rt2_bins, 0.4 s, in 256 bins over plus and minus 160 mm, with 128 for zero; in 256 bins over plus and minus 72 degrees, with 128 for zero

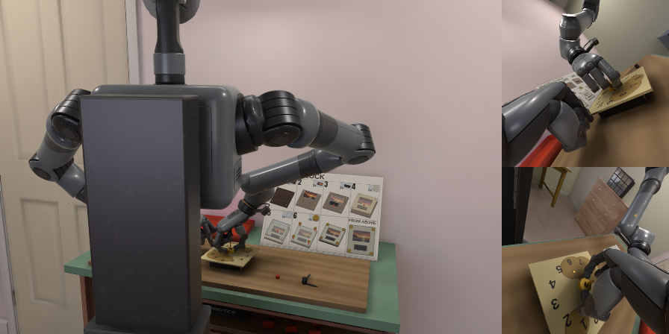R 405 -60 874, 1 -1 -100, -31 95 -2, 10, tips 17 27 108, 25 62 109, 6 45 63, -14 42 56. L 468 13 873, 16 -60 -78, -20 76 -62, 0, tips 23 -44 81, 23 -47 124, 6 -44 75, -13 -40 67. Base. Camera -789 -277 1406, 97 12 -21, 13 -99 1

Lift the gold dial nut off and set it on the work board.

0 125 130 128 128 128 209 255 128 128 128 128 128 128 128 128 128 128 128 128 128 128 128 128 128 128 255 128 128 128 128 128 128 128 128 128 128 128 128 128 128 128
